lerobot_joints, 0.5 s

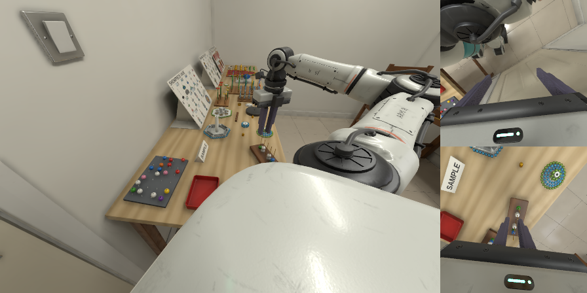R joints 79 117 -71 102 -83 97 28, 217 -616 144, 0 0 -100, -66 -75 0, 24. L joints 20 116 29 136 -35 101 -126, 194 285 290, 0 0 -100, 0 100 0, 128. Torso joints 288. Base. Head -60 39. Camera 113 -74 488, 39 -67 -63, -87 -50 0
{"right_j1.pos": 78.6, "right_j2.pos": 116.6, "right_j3.pos": -71.3, "right_j4.pos": 101.6, "right_j5.pos": -83.1, "right_j6.pos": 97.0, "right_j7.pos": 27.8, "right_grip.pos": 19, "left_j1.pos": 20.5, "left_j2.pos": 116.5, "left_j3.pos": 28.9, "left_j4.pos": 136.4, "left_j5.pos": -35.1, "left_j6.pos": 100.9, "left_j7.pos": -125.8, "left_grip.pos": 100, "t1.pos": 287.9, "forward.pos": 0.0, "left.pos": 0.0, "turn_left.pos": 0.0, "pan.pos": -59.9, "tilt.pos": 39.4}

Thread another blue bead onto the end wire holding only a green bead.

{"right_j1.pos": 74.7, "right_j2.pos": 102.2, "right_j3.pos": -66.4, "right_j4.pos": 106.5, "right_j5.pos": -84.4, "right_j6.pos": 97.1, "right_j7.pos": 54.2, "right_grip.pos": 19, "left_j1.pos": 20.5, "left_j2.pos": 116.4, "left_j3.pos": 28.9, "left_j4.pos": 136.4, "left_j5.pos": -35.2, "left_j6.pos": 100.9, "left_j7.pos": -125.8, "left_grip.pos": 100, "t1.pos": 288.0, "forward.pos": 0.0, "left.pos": -0.1, "turn_left.pos": 0.0, "pan.pos": -59.9, "tilt.pos": 39.4}
